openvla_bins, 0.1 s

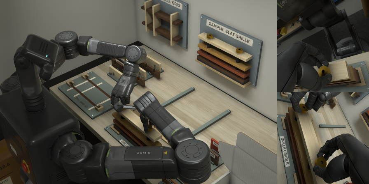R 37 134 1541, 6 80 60, 11 -60 79, 19, tips 20 30 124, 24 63 124, 6 65 125, -10 43 56, -22 41 51. L -70 56 1653, 5 79 61, 56 -53 64, 19, tips 19 -30 124, 24 -62 124, 6 -65 124, -10 -43 56, -22 -42 51. Base. Camera 2040, -6 -79 -61

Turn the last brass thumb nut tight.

128 128 128 129 129 129 11 127 128 128 128 128 128 128 128 128 128 128 128 128 128 128 128 128 128 128 128 128 9 127 127 128 128 128 128 128 128 128 128 128 128 128 128 128 128 128 128
